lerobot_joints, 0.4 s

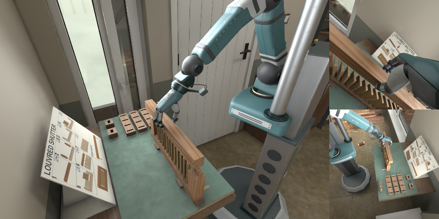R joints -75 18 112 12 0, 192 537 241, 0 1 -100, 26 96 1, 32, tips 14 22 124, 20 69 126, 4 69 126. Torso joints 653. Base. Camera -226 881 649, 66 -53 -53, -65 -76 -5
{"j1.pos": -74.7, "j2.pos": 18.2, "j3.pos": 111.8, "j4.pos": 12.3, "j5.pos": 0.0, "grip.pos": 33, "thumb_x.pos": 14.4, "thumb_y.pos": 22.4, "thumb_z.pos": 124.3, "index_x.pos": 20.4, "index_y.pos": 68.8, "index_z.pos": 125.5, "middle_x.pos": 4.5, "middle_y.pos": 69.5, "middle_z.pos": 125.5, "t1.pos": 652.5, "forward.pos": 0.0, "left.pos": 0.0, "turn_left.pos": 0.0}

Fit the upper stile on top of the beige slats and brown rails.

{"j1.pos": -74.6, "j2.pos": 17.3, "j3.pos": 114.8, "j4.pos": 10.6, "j5.pos": -0.1, "grip.pos": 17, "thumb_x.pos": 18.4, "thumb_y.pos": 57.4, "thumb_z.pos": 111.3, "index_x.pos": 20.4, "index_y.pos": 45.8, "index_z.pos": 117.5, "middle_x.pos": 4.5, "middle_y.pos": 56.4, "middle_z.pos": 120.5, "t1.pos": 652.6, "forward.pos": -0.1, "left.pos": 0.0, "turn_left.pos": 0.0}
